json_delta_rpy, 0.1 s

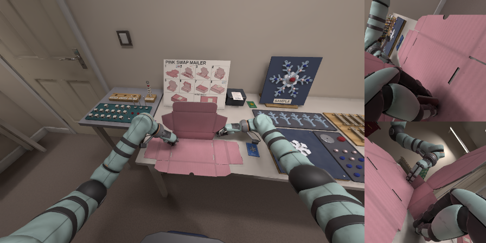R 607 -138 16, 8 54 -84, -8 84 53, 0, tips 11 38 104, 18 41 105, 3 40 104. L 530 106 15, 25 0 -97, 1 100 0, 0, tips 12 -32 105, 18 -43 104, 3 -43 105. Base. Camera 179 8 534, 70 9 -71, 10 -99 -2

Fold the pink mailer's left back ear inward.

{"right": {"position": {"x": 3.7, "y": 7.6, "z": 0.2}, "rotation": {"roll": 0.0, "pitch": -0.9, "yaw": 0.2}, "thumb": {"thumb_x": 1.0, "thumb_y": 3.7, "thumb_z": -1.2}, "index": {"index_x": -0.6, "index_y": -2.7, "index_z": -0.5}, "middle": {"middle_x": 0.2, "middle_y": -1.0, "middle_z": -0.2}}}
